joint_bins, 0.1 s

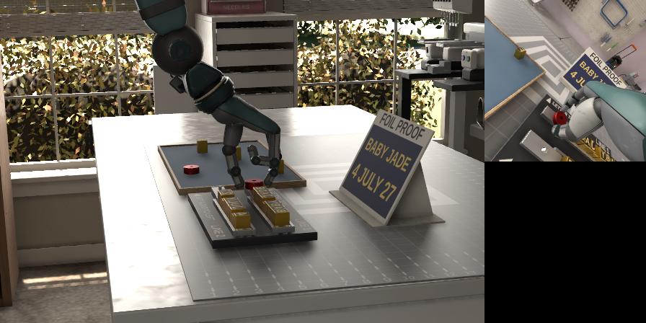R joints 90 74 86 -18 0, 78 -604 48, 0 0 -100, 0 -100 0, 18, tips 14 24 125, 17 70 125, 7 44 70. Torso joints 969. Base. Camera -1124 -362 348, 96 -18 -22, -19 -98 -2

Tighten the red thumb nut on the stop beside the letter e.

128 128 128 128 128 25 124 131 128 131 125 128 128 128 128 128 128 128 128
